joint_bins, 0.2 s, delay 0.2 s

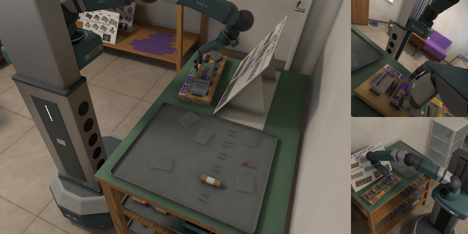R joints 70 69 45 105 -162, 222 -524 92, -19 -2 -98, -10 100 0, 37, tips 16 11 124, 15 81 125, 6 44 65. Torso joints 627. Base. Camera -683 -794 694, 67 30 -68, 41 -91 0

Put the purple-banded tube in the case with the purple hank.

128 128 128 128 128 60 128 128 128 128 128 128 128 128 128 128 116 128 128
